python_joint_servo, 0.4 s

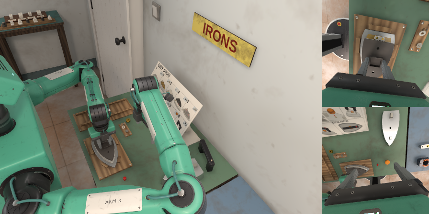R joints 107 34 -85 111 -72 98 -101, 490 -105 264, 0 0 -100, 0 -100 0, 110. L joints 79 32 -88 134 79 -94 9, 367 80 55, 1 1 -100, 100 -4 1, 38. Torso joints 578. Base. Camera 201 -642 936, 41 62 -67, 85 -52 4
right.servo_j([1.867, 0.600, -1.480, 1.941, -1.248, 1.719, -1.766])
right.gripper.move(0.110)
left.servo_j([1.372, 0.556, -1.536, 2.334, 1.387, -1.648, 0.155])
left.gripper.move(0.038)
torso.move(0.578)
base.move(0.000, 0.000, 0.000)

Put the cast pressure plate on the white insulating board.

left.servo_j([1.358, 0.555, -1.550, 2.330, 1.363, -1.641, 0.152])
left.gripper.move(0.028)
